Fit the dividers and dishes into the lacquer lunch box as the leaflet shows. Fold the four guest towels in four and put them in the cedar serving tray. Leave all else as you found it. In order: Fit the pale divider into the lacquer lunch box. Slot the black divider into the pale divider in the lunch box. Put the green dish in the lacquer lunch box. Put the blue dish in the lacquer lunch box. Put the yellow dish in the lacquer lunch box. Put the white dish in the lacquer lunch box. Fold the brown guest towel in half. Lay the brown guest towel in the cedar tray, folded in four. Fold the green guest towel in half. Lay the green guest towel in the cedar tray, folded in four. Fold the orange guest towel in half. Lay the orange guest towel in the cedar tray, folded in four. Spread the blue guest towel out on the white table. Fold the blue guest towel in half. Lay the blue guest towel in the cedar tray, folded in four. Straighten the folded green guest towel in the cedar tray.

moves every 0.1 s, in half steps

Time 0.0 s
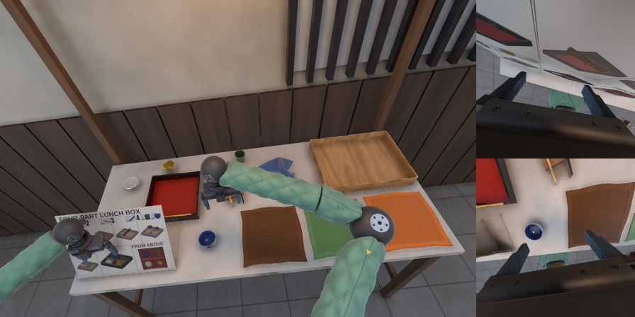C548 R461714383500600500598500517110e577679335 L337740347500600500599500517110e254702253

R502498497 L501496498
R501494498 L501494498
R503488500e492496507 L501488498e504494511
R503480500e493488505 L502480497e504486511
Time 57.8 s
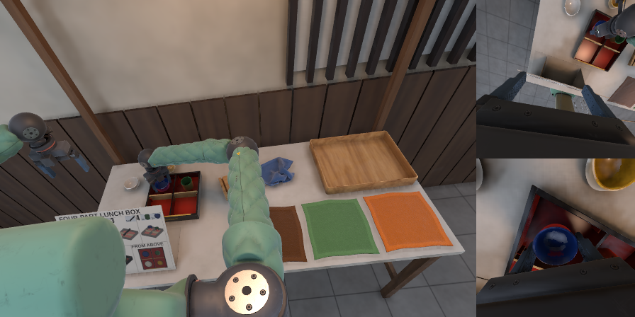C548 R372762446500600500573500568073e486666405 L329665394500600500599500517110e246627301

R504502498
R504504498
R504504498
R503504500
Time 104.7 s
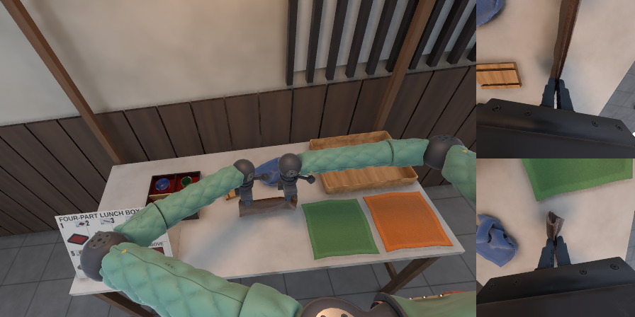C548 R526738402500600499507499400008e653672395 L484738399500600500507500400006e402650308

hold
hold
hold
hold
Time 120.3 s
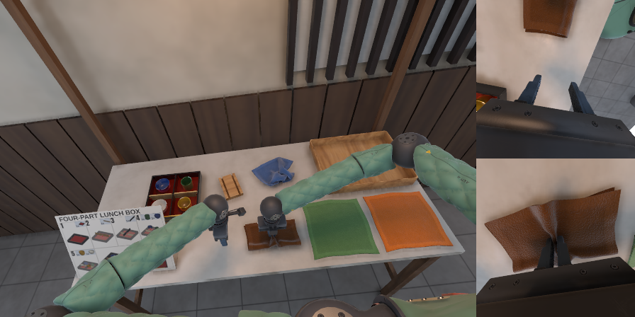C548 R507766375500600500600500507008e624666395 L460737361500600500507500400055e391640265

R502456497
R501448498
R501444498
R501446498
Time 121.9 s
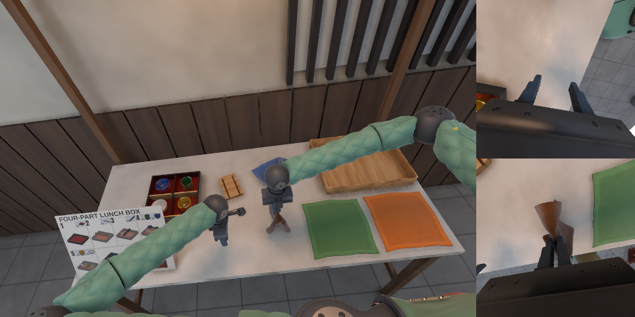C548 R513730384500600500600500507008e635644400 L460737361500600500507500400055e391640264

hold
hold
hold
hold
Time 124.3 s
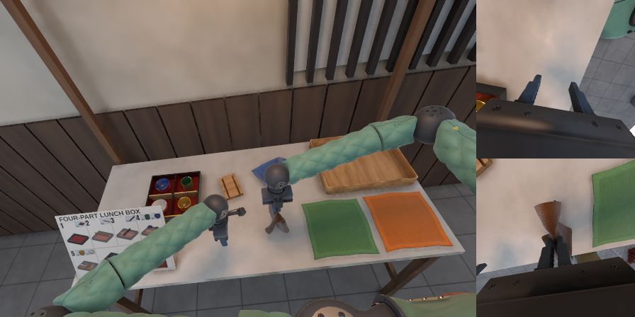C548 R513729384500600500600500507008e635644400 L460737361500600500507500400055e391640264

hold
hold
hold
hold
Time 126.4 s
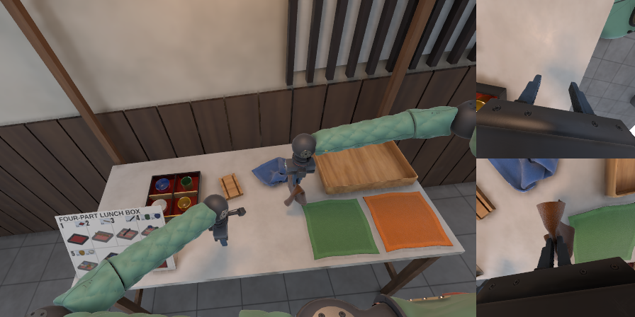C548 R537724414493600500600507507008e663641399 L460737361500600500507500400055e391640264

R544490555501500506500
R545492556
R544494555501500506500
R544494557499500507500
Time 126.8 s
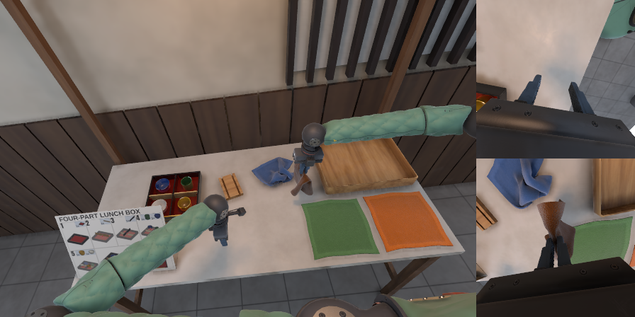C548 R546723426489599500599511507008e672642398 L460737361500600500507500400055e391640264

R541494558499500507500e525506494
R543494559501500506500
R541496558501500506500
R541498555499500507500
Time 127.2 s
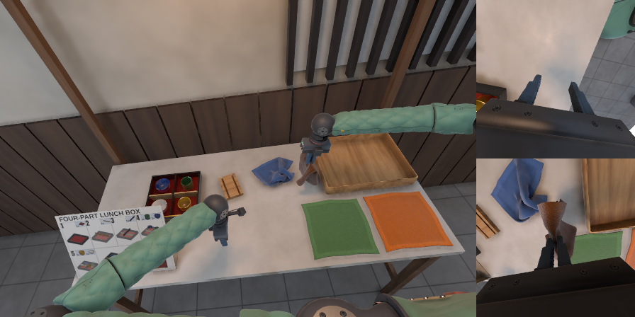C548 R555723439485599499599515507008e679642396 L460737361500600500507500400055e391639264

R539496557501500508500
R541496558502500507500
R543496559501500506500
R541496558499500507500
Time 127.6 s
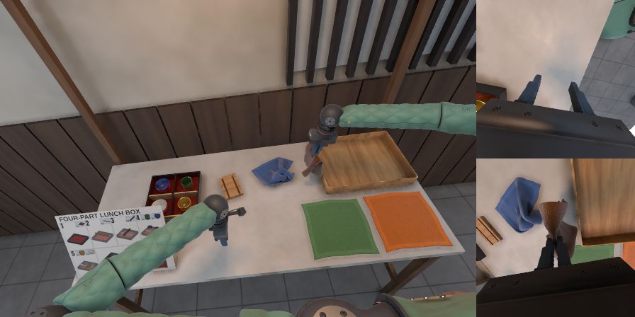C548 R563722452480598499598520507008e685644395 L460737361500600500507500400055e391639264

R540496559499500507500
R541498558501500506500
R541498558501500506500
R541496558501500508500
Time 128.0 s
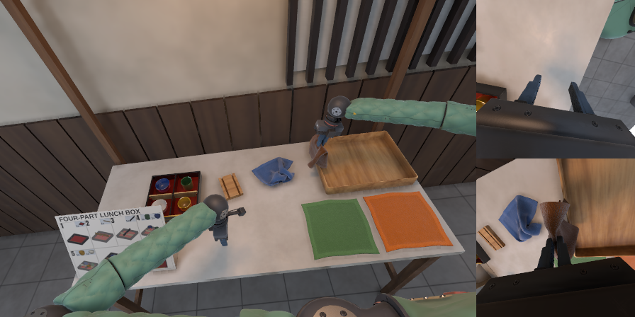C548 R571723465476597499597524507008e688647394 L460737361500600500507500400055e391639264

R541496558501500508500
R539496557501500506500
R539496557501500506500
R541500555499500507500
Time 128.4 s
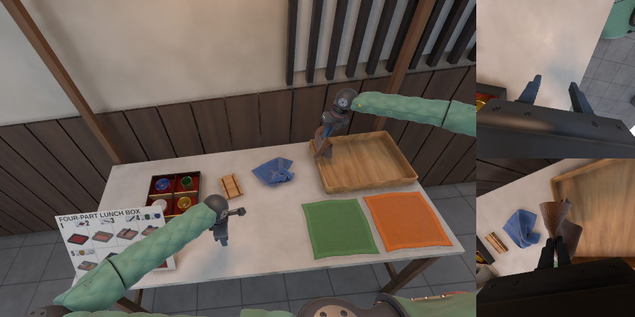C548 R580722477472596498596528507008e689649393 L460737361500600500507500400055e391639264

R544514550500502510500
R542528541500502513500
R537544524500500516500
R530554511500500516500
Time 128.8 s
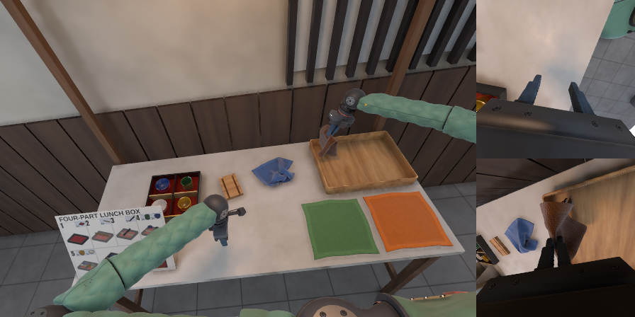C548 R587730485463593498593537506008e690656392 L460737361500600500507500400055e391639264

R522546502500500513500e495542493
R514530498500500510500e491528498
R505510497
hold
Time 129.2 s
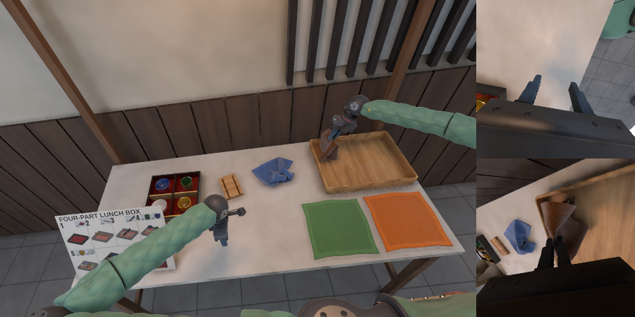C548 R590736485458591498591542506008e693661390 L460737361500600500507500400055e391640264

hold
hold
hold
hold
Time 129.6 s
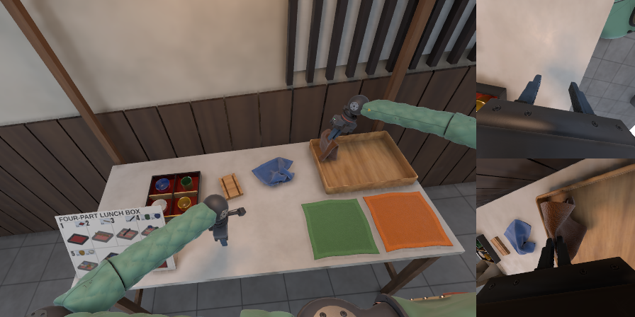C548 R590736485458591498591542506008e693661390 L460737361500600500507500400055e391640264

R501496498
hold
hold
hold
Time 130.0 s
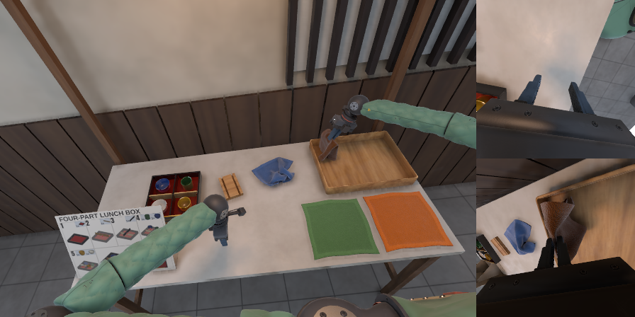C548 R590736485458591498591542506008e693661390 L460737361500600500507500400055e391640264

hold
hold
hold
hold
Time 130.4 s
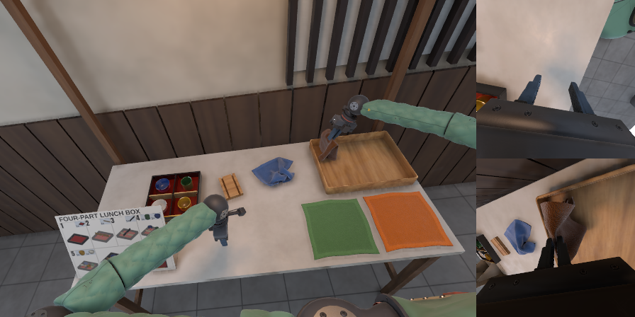C548 R590736485458591498591542506008e693661390 L460737361500600500507500400055e391640264

hold
hold
hold
hold
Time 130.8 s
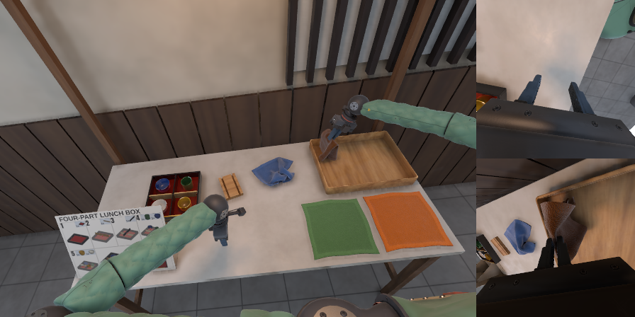C548 R590736485458591498591542506008e693661390 L460737361500600500507500400055e391640264

hold
hold
hold
hold
R511496499
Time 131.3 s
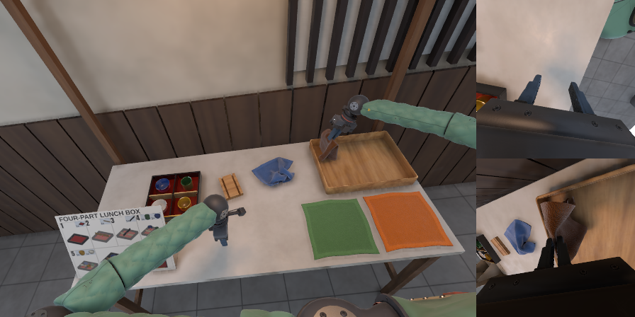C548 R590736485458591498591542506008e693661390 L460737361500600500507500400055e391640264

R521496499
R534498499
R541498499499502502500
R547498502
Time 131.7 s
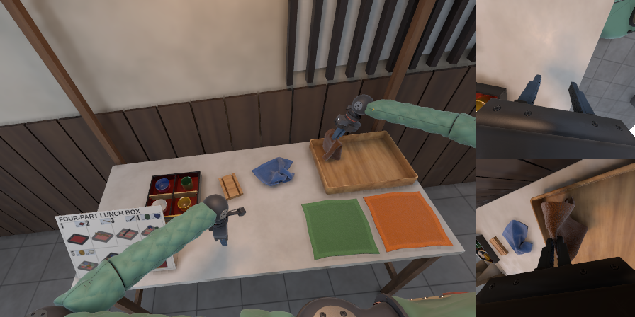C548 R596736486458591498591542505008e696661388 L460737361500600500507500400055e391640264

R547498502
R547498502498500499500
R547498502498502499500
R544498502
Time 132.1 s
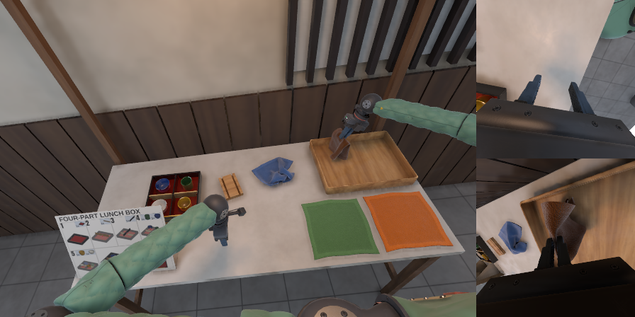C548 R605737486458591497591542504008e701661386 L460737361500600500507500400055e391640264

R547498502
R547498502500502500500
R546500500
R546502500
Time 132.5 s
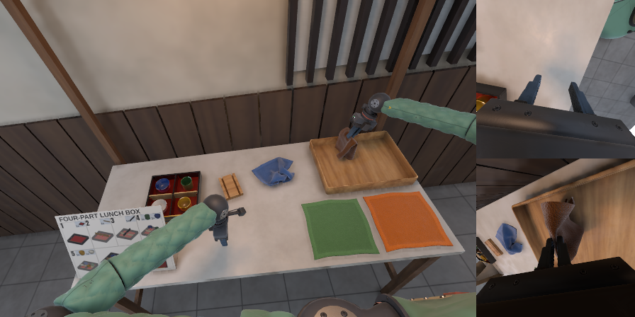C548 R614737487459591497591541503008e706661384 L460737361500600500507500400055e391640264

R546504500
R544508499
R544512499
R546514500
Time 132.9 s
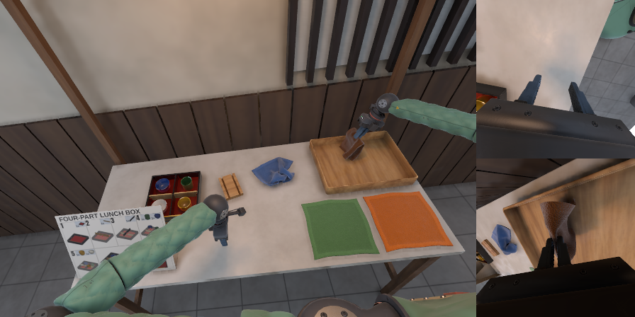C548 R624739487459591497591541503008e710662381 L460737361500600500507500400055e391640264

R544512502
R544510502e495502503
R543508501e496500502
R544506499e497508500
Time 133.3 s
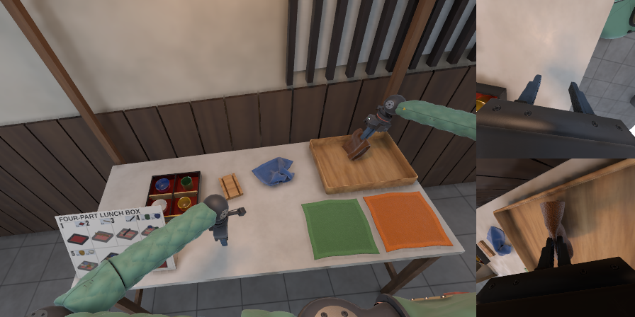C548 R633742488459591497591541503008e714662380 L460737361500600500507500400055e391640264

R544510499e496514499
R543512501498502499500e490518500
R543516501e489518501
R538522500
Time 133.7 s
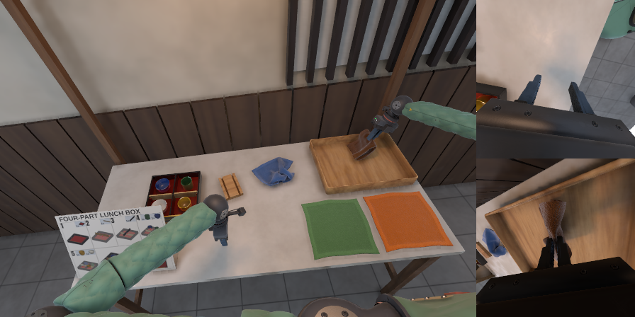C548 R642745489459591497591541502008e716664378 L460737361500600500507500400055e391639264

R537526498501502498500
R534526499
R534528499
R534530499498502499500
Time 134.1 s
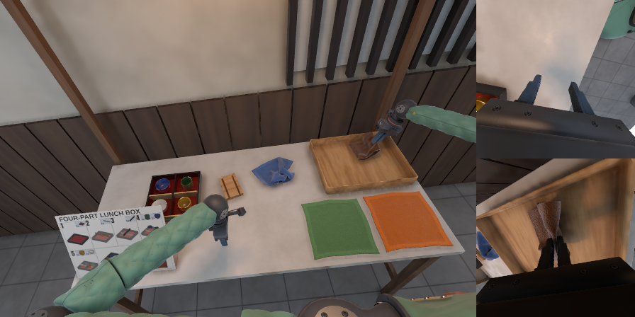C548 R649752489460592498592540502008e717666376 L460737361500600500507500400055e391640264

R534530499
R530530498
R528530499
R523522500
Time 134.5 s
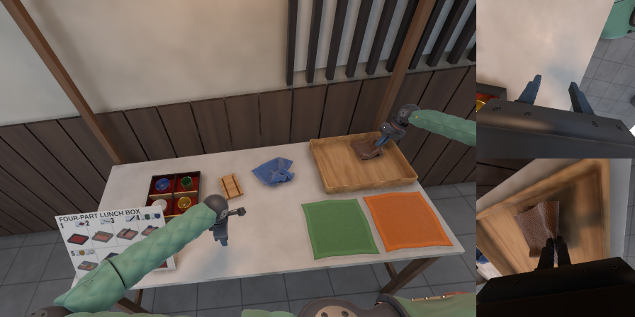C548 R655759489461592497592539501008e717670375 L460737361500600500507500400055e391640264

R515514497
hold
R504500498
hold
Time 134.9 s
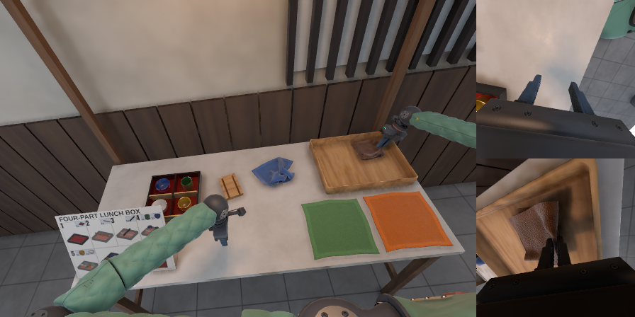C548 R657761489461592497592539501008e717671375 L460737361500600500507500400055e391640264

hold
R501496498500500500518
hold
hold
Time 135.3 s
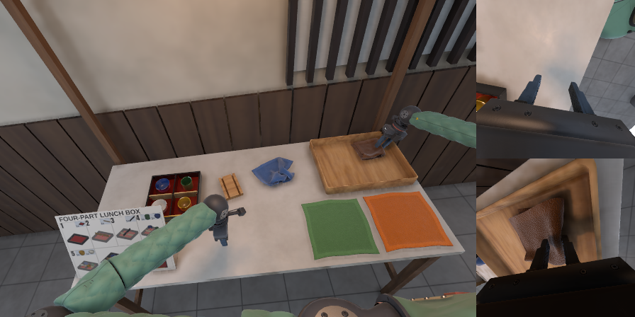C548 R657761489461592497592539501026e717671375 L460737361500600500507500400055e391640264

hold
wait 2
R514492498
R525482497501498498500
R527460498502500494500
